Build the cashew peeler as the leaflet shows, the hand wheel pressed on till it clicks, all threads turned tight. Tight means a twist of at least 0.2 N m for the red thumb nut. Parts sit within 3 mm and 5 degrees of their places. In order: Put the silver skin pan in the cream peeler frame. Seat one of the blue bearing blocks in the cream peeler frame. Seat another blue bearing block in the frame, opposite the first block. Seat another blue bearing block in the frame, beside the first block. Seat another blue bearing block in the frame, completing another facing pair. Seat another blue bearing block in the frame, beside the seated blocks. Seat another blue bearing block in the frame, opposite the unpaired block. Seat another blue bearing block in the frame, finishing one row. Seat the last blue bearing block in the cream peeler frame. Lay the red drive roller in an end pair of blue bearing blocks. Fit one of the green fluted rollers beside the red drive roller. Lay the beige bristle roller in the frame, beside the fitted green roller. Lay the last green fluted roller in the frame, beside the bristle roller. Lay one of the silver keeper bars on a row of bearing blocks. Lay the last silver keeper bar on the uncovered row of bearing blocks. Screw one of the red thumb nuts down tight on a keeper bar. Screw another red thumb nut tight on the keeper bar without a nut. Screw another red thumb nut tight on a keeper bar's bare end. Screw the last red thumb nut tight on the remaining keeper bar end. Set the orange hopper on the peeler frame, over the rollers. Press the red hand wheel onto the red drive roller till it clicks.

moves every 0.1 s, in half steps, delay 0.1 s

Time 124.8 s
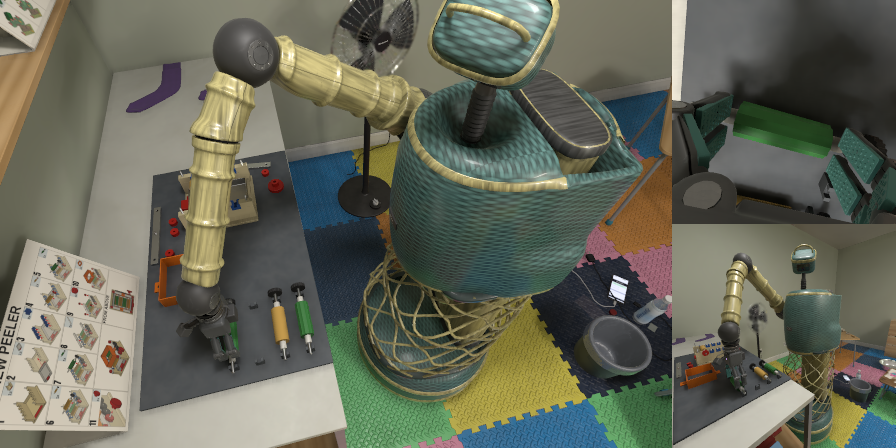C553 R422739342500600500475500597103e455594417

R500498500500498500478
hold
hold
hold
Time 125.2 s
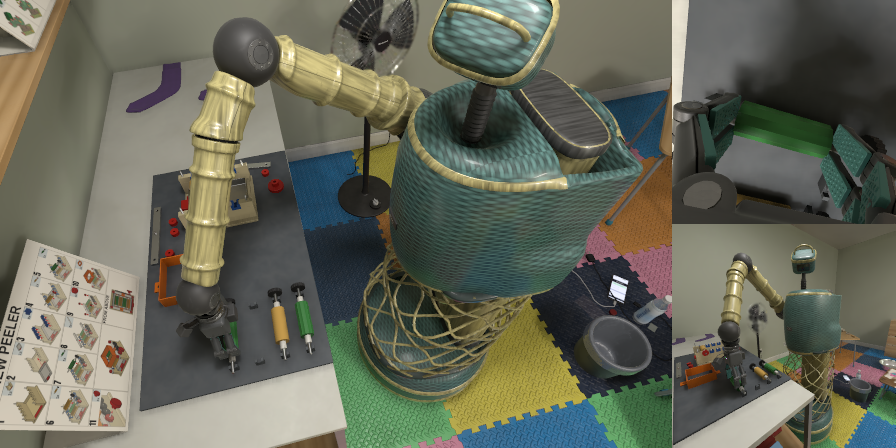C553 R422739342500600500474500597092e455594418

R500494500
R500472500
R500446503500506500500
R497426515500518500500
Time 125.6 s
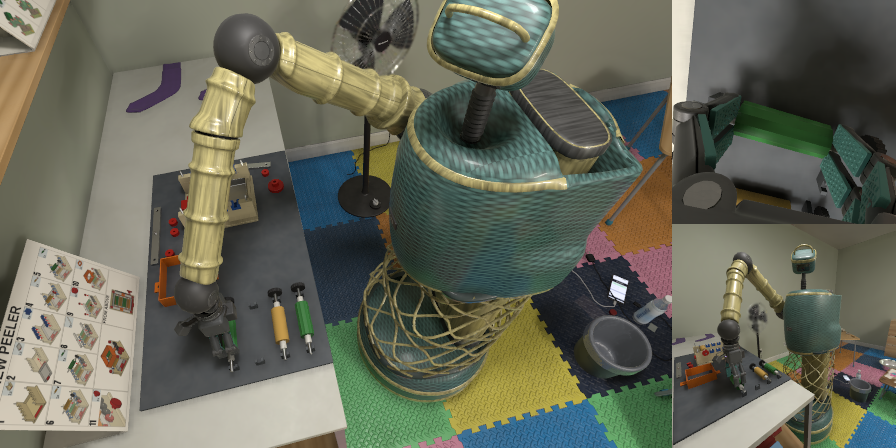C553 R421735342500600500475500597092e456592418

R493424532500532500500e529450538
R485440554500550500500
R480458573500560497500
R479472582500564497500
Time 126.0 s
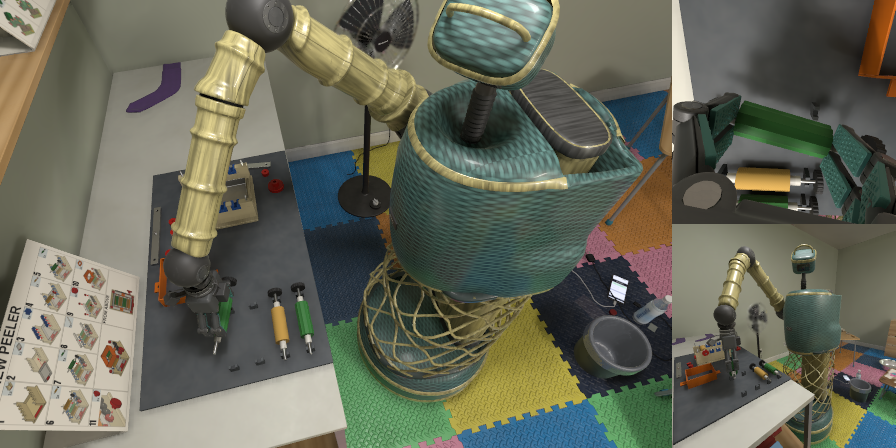C553 R418720353500600499511501599092e464579428

R476480584500564500500
R476484584503564500500e526470522
R476484584503564500500
R475486586502564499500
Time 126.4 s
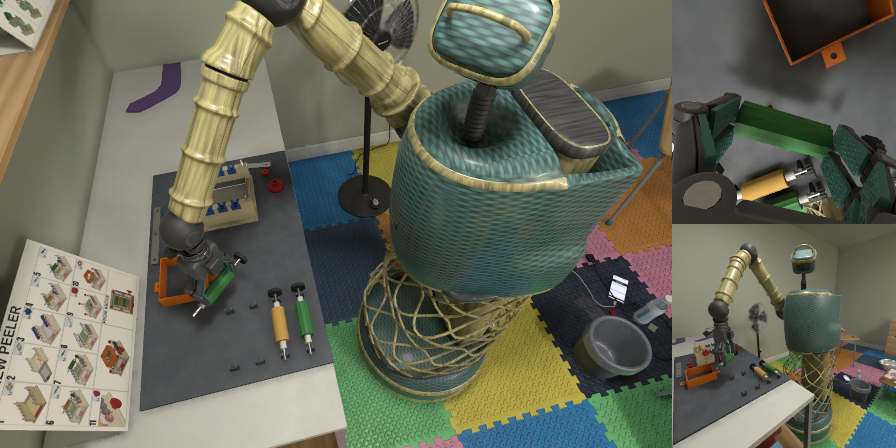C553 R413717372500600499557501582092e470572433

R476486587500564500500
R477486586500564500500
R477484586503564500500
R476484584503564500500e519484510
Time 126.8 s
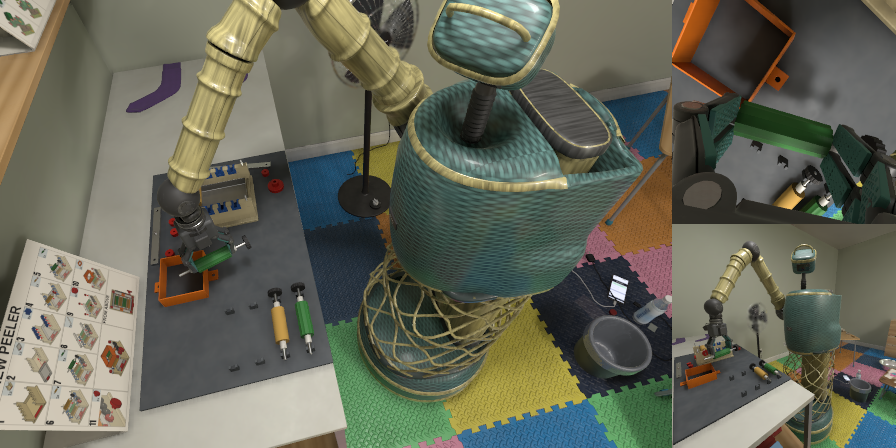C553 R408714389500600499587501550092e474568437

R475486583502564499500e516488513
R476488587502564499500e514490507
R476486587503564500500
R476484584501564502500
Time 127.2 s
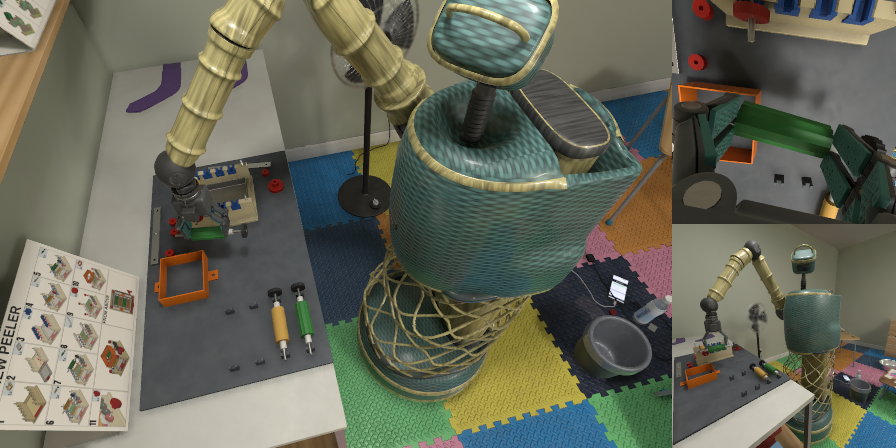C553 R402711410500600500600500496092e479565440

R476484584500562500500
R475486586502562499500
R475486586502564499500e502500496
R476486584503564500500e500500497
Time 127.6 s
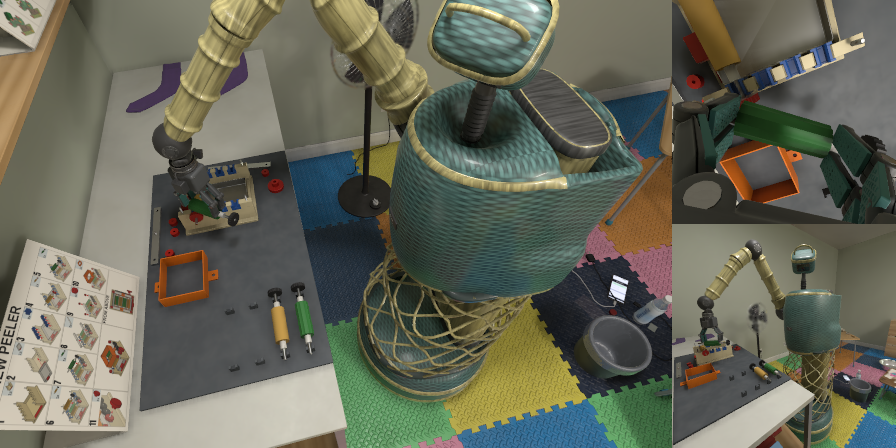C553 R397708427500600499589500454092e480564440

R477486586503564500500
R477492586502564499500
R476504582502562499500
R479526569503558500500
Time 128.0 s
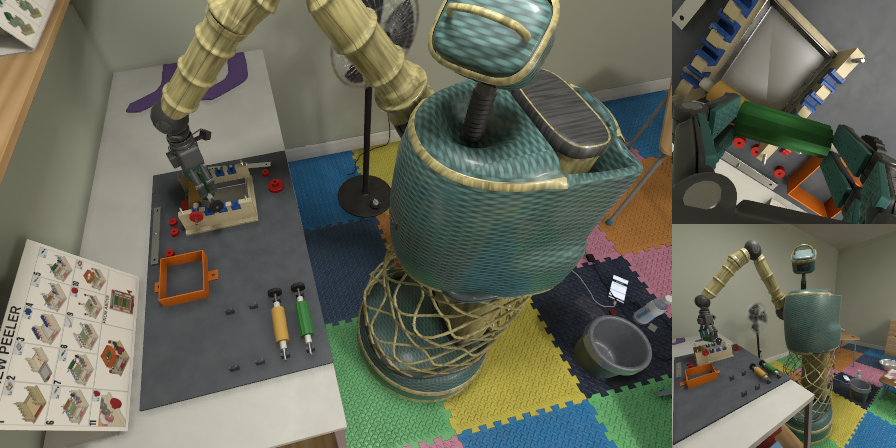C553 R391706448500600500551500414092e477566439

R485540551501550502500
R493542526501534502500
R499534508503518500500e478518495
R501518502e489510499
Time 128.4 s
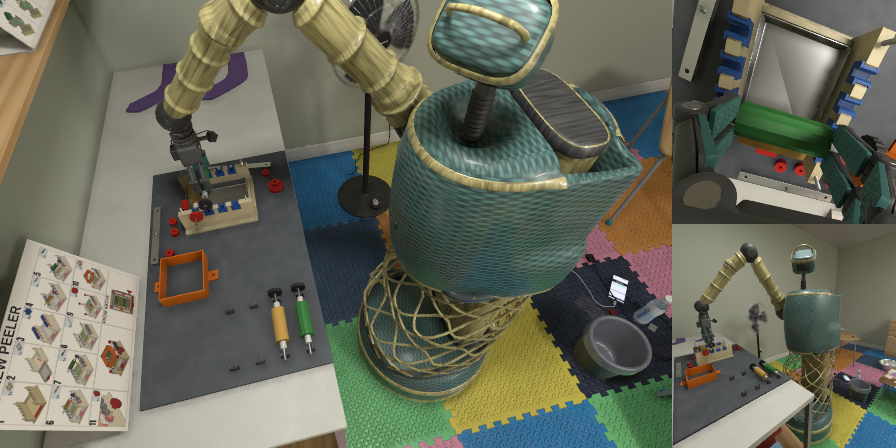C553 R388714456500600500526500404092e471570437

Re497502500
R502498499498500501500
hold
hold
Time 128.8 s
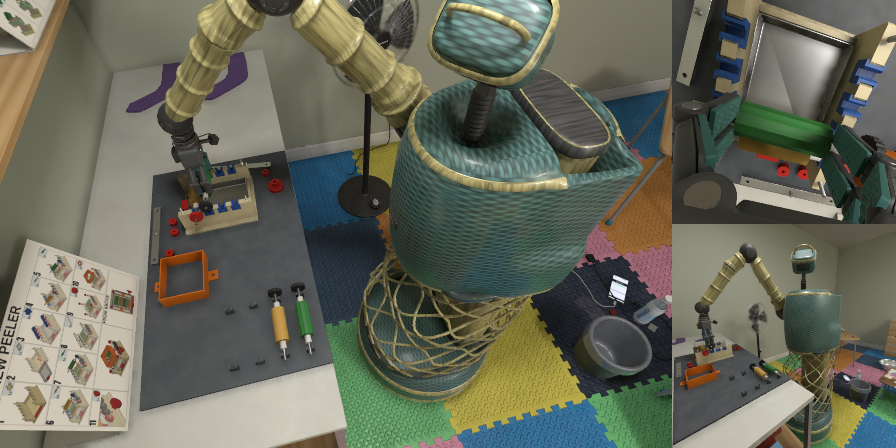C553 R388716456499600500525501403092e470571438

R500500500
R500504500
R500508500
R500510500
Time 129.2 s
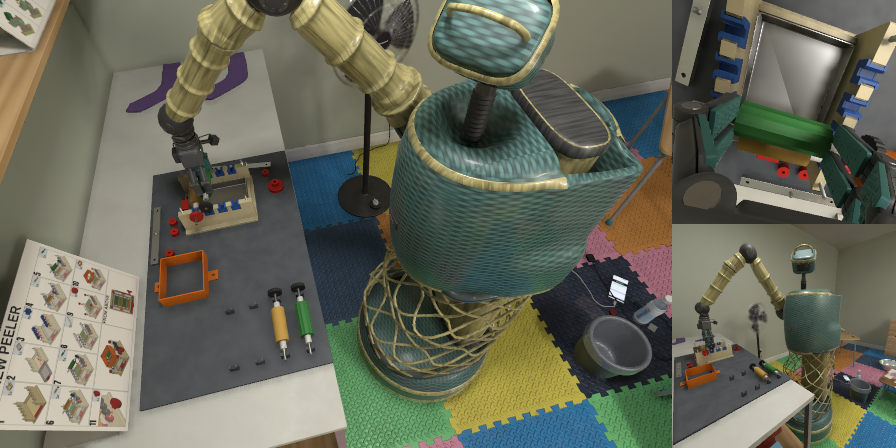C553 R388717456500600500525501403092e470572438

R500508500
R502508499
R502508499
R500508500
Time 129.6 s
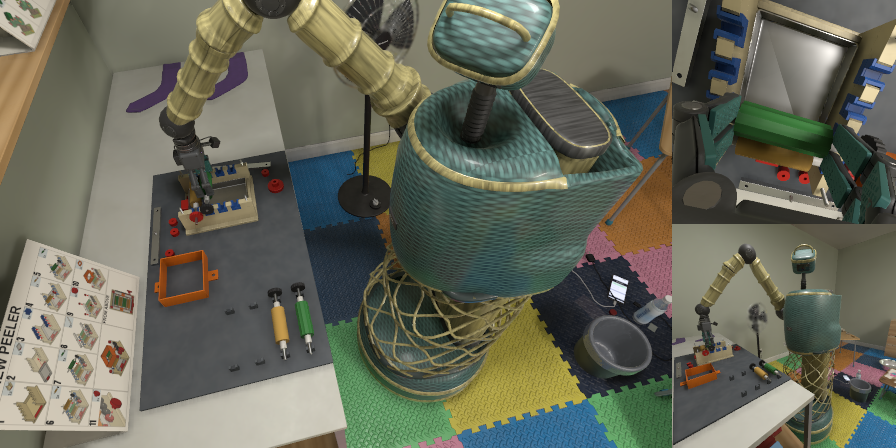C553 R388719456500600500525501403092e468573438

R500508500
R500510500
R502510499
R500510497
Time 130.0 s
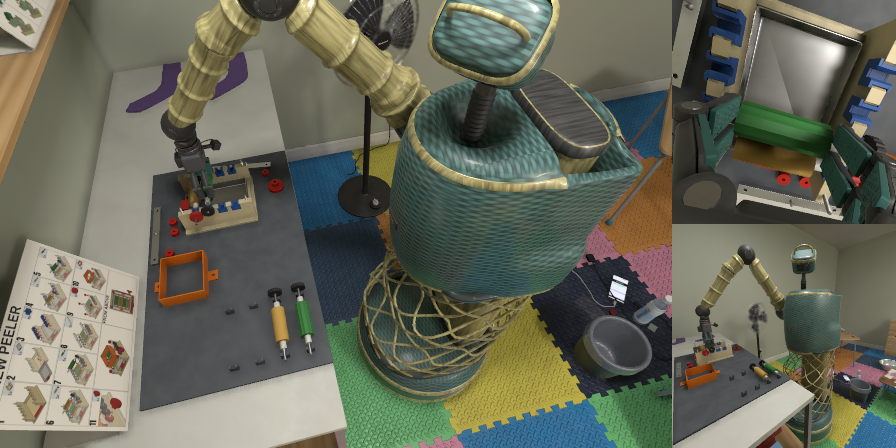C553 R388721456500600500525501403092e467574438

R500510500
R500510500
R500508500
R502506499
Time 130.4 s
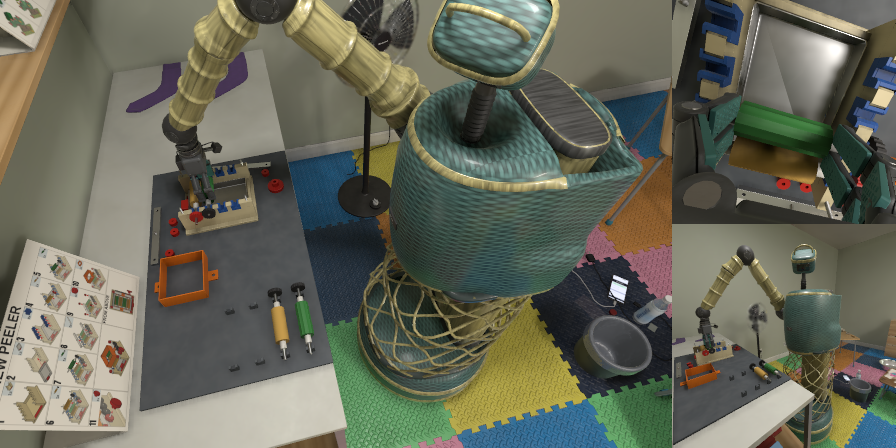C553 R388724456500600500525501403092e465575438

R502504499
hold
R500502500499500498500
hold
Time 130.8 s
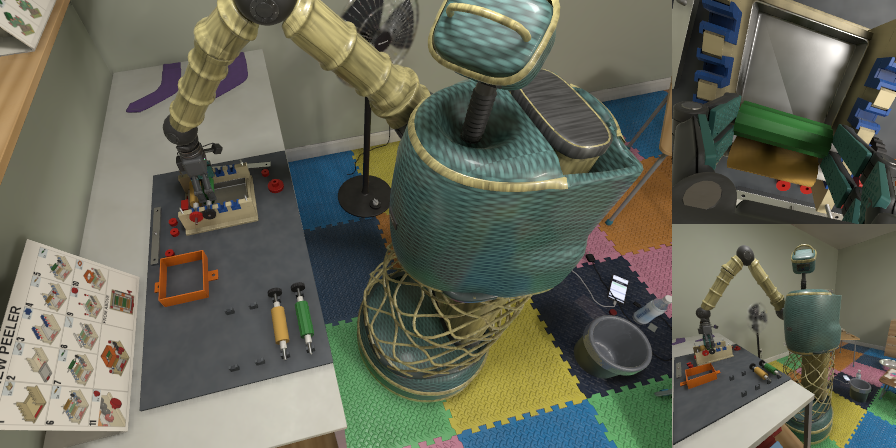C553 R388725456500600501525501403092e465576438

hold
R500498500500500500500
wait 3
R502500499500500500511
hold
hold
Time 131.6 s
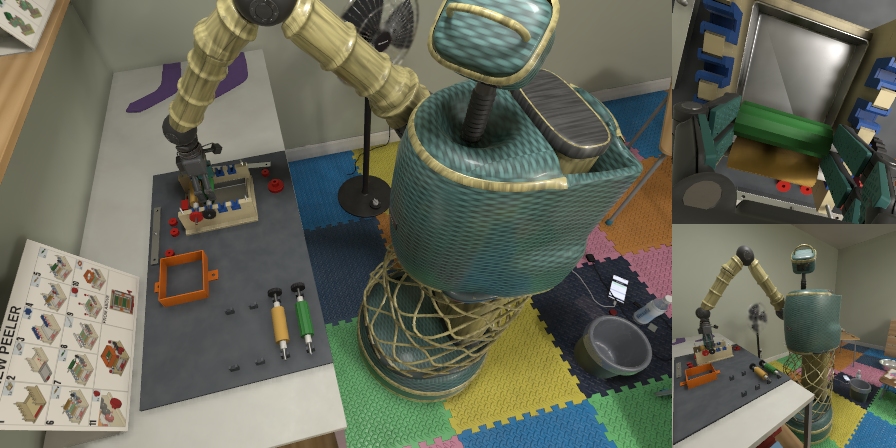C553 R388725456500600501525501403092e465576437

hold
hold
hold
R500492500
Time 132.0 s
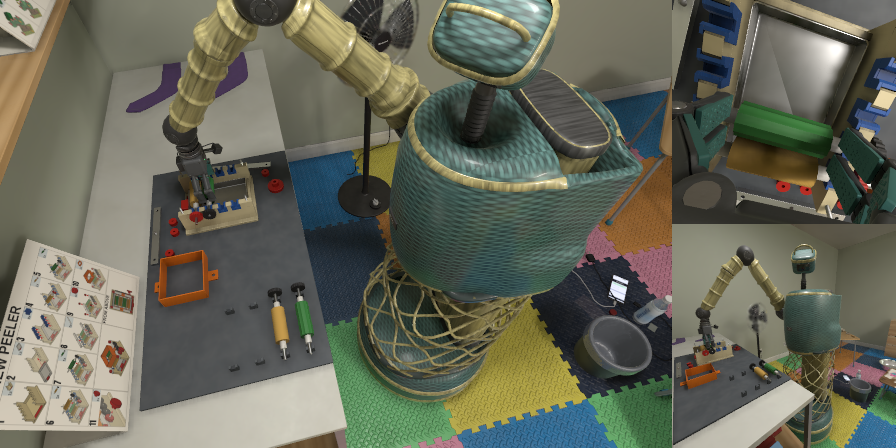C553 R388725456500600501525501403103e465576437

R500470500
R505454491500494500500
R518448472500480500500
R530460452499462498500
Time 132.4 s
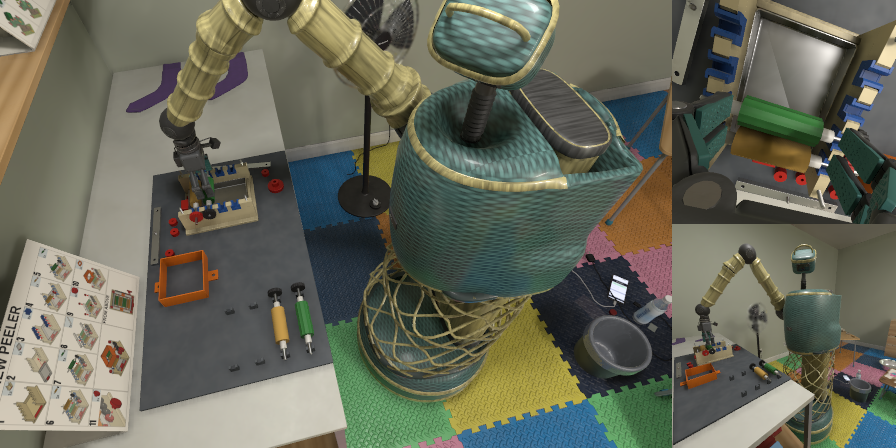C553 R390716453500600501532501405103e471571436

R538482435499448498500
R543504429500440500500e525480511
R544512425500436500500
R546514426497436500500
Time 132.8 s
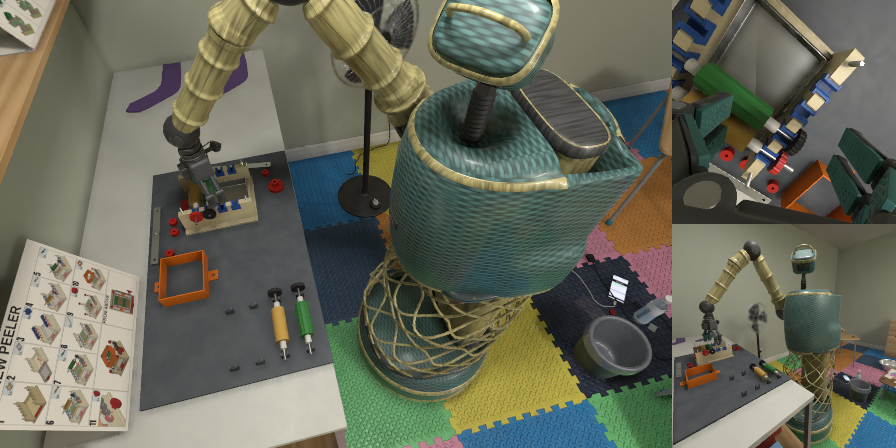C553 R398715440500600501565501424103e476567437

R546514426497438500500
R546514426500438500500
R544516425500436500500
R544516425499436498500e498498510
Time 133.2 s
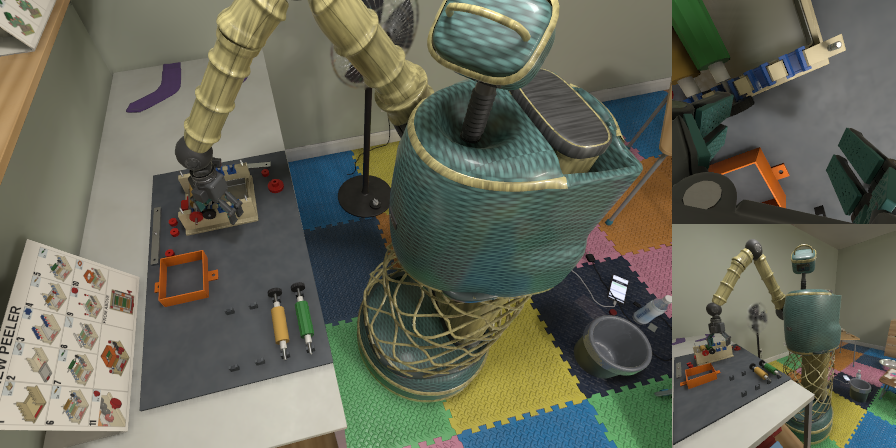C553 R408718424499600501593501463103e479565437

R544516428499438498500
R544514428497438500500
R544514425497438500500
R546516426499436498500
